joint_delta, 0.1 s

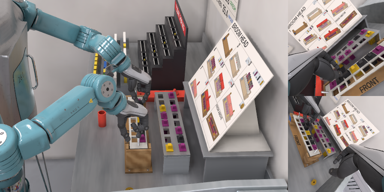R joints 71 66 -60 118 69 -66 24, 489 -263 203, 0 0 -100, 90 43 0, 9, tips 15 30 124, 16 64 125, 6 44 74. L joints 67 15 -67 101 26 -97 70, 523 24 144, 2 -1 -100, -100 -4 -2, 1, tips 15 -35 124, 16 -57 126, 7 -45 63. Torso joints 321. Base. Camera 461 -1185 899, 5 85 -52, 100 -5 2

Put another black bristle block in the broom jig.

R500500500500500500500499t500499500i500501500m500500500 L473504484487473532505499t501492498i501508498m500500500 B500500500
